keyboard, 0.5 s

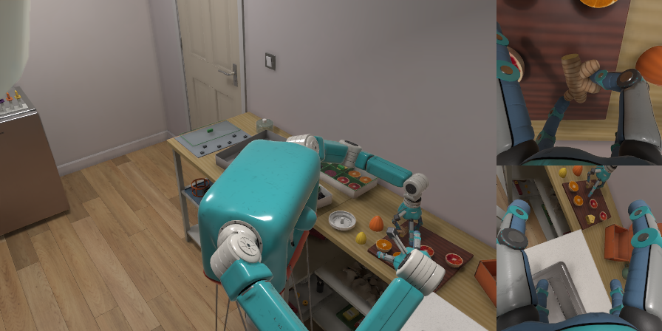R 377 763 727, 26 64 73, 93 4 -37, 126, tips 0 -73 123, 72 0 123, 0 72 123, -72 0 123. L 584 1098 1225, 1 100 2, -99 1 12, 38, tips 0 25 123, 93 0 112, 0 -27 123, -90 0 114. Base. Camera 1172, -2 54 84, 100 3 0

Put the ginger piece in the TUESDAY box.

L> a3 r36 w23 i2 e28 l3 x15
